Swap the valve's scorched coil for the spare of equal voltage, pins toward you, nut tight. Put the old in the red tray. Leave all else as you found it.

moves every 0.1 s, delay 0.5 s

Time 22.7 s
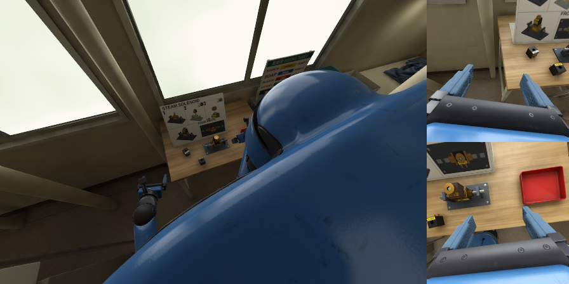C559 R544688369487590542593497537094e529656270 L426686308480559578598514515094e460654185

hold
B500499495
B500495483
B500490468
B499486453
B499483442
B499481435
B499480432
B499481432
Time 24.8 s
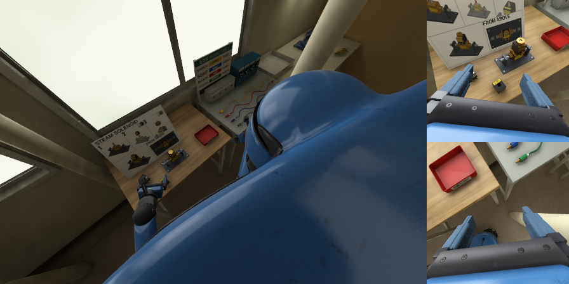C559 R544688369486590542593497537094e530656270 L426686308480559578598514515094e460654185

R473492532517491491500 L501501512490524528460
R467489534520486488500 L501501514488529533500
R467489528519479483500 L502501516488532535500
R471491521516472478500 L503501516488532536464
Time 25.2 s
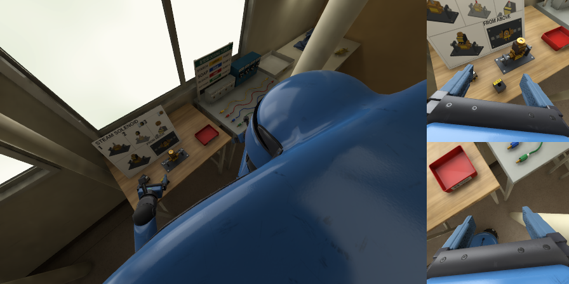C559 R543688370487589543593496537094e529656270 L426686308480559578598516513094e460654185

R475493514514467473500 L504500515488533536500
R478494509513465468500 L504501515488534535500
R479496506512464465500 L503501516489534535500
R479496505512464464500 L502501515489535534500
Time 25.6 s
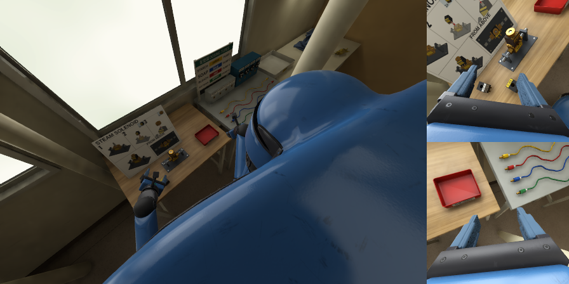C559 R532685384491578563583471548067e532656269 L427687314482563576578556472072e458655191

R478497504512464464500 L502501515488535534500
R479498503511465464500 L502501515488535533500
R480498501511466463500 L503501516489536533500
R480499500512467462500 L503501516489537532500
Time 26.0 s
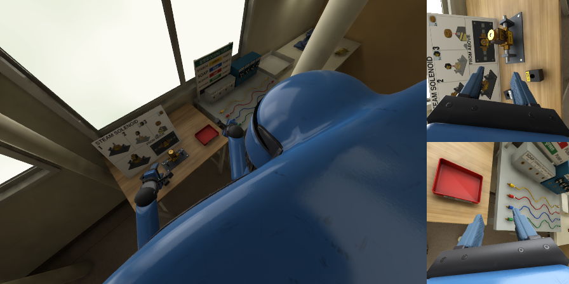C559 R521682389489568572530433568058e533656269 L429687321485567573516574435048e455656200

R480500499512467462500 L503501515489538531500
R481500498511467462500 L503501515489539530500
R482501497511468461500 L503502515489539530500
R483502497512468461500 L502502515489539529500
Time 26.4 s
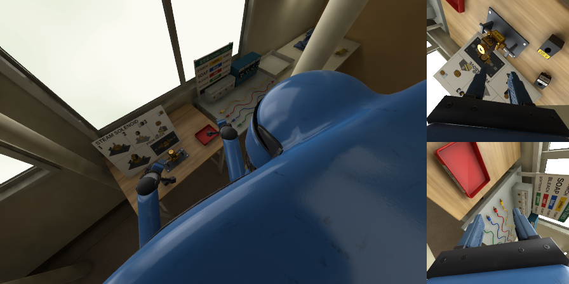C559 R512681391485563577455427551058e535656268 L430688328487572568445552434044e454657209

R483502496512468461500 L502502515489540528500
R484503495512469461500 L503502515489541527500
R485503495512470460500 L503502514489541526500
R486503495512470460500 L503502513489542525500
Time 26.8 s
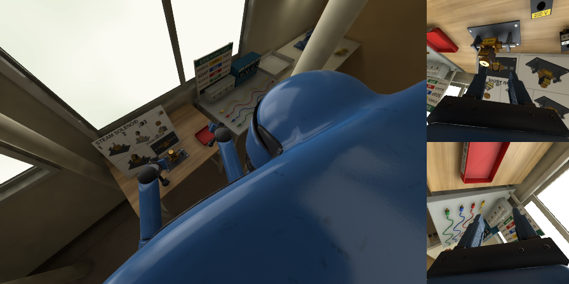C559 R503681391482559579407464505058e536656268 L431689335490577563403507476044e452656219

R487504494512470460500 L503502513488543523500
R489505494512470460500 L503502514488543522500
R489505494512470460500 L503503514488544520500
R490505494512470459500 L503504512487545518500
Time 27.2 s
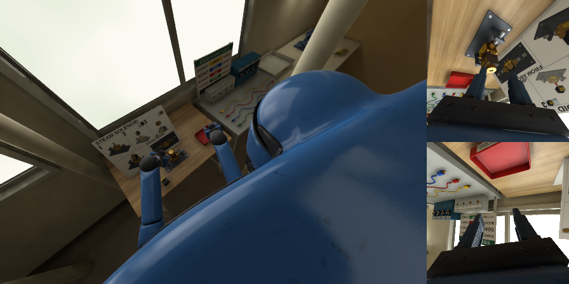C559 R496682389478556580413525458058e537656268 L432690341492583555413467537044e450653230

R492506494512471459500 L503504511487545516500
R493506495512471459500 L503504511486546515500
R494506495512471459500 L504504509485546512500
R495506495512471459500 L504504507484545509500
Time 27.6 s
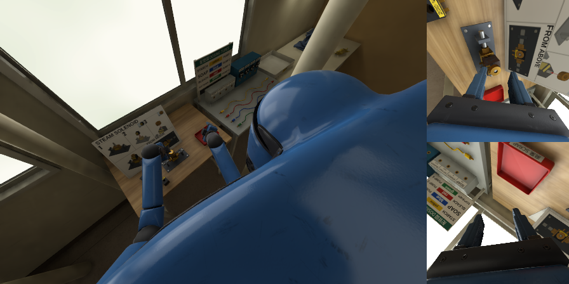C559 R490684387476556580469573439058e538656268 L433691348494590543469457585044e449649242

R497507495512471459500 L504503503484544505500
R499506496511471459500 L503500500485540503500
R500506496511473461500 L502498499489530501500
R500505497510475464500 L502497498493520500500
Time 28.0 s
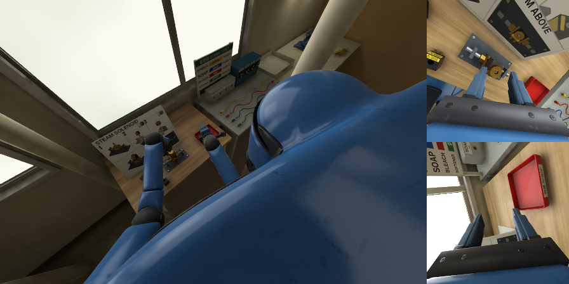C559 R487687384476556579544579457058e539655268 L435693353497596527541477588044e447641256

R501504498507481472500 L501498498496510500500
R501502499505488482500
R500501499503494491500
hold
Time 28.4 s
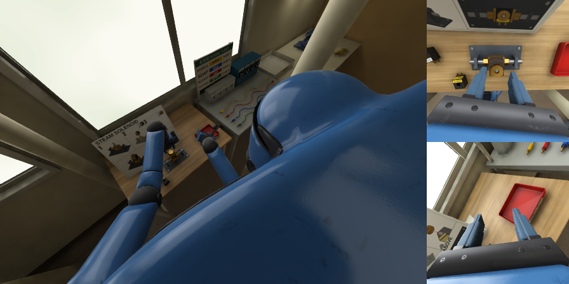C559 R486690382477558579593538499058e540655267 L436694354499600505587498550044e446629270

hold
L500508500
L500515500
L500518500
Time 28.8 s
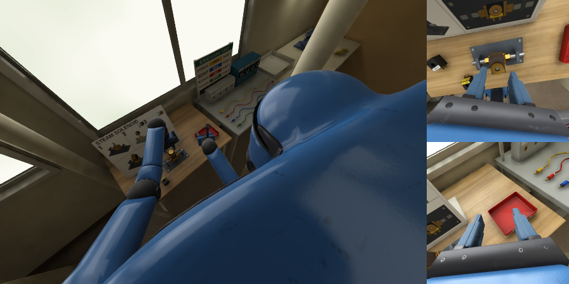C559 R486691382479558579597501525058e540655267 L437694353500600500592500538044e446625275

L500518500
L500514499
L500508500
hold
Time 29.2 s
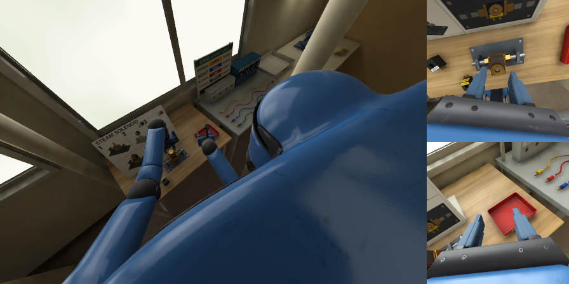C559 R486691381479558579597500526058e540655267 L437696353500600500592500538044e446624275

L500500500
hold
hold
L500500500500500500460
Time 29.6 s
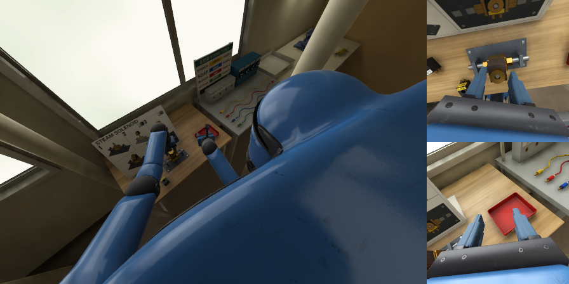C559 R486691381479558579597500525058e540655267 L437703353500600499592500538044e446622277

L500500500500500500460
L500499500500500500460
L500499500500500500466
hold
hold
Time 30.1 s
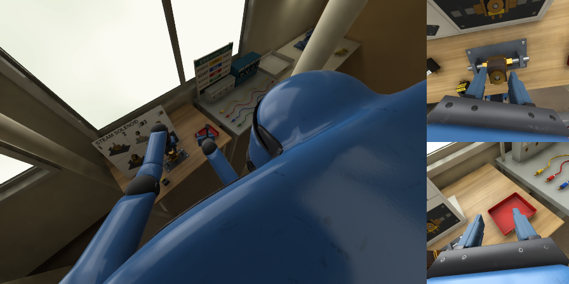C559 R486691381479558579597500525058e540655267 L437704353500600500592500539044e446621277

L501499500500496500500
L501499500501477500500
L501499500501457500500
L501499500500448500500
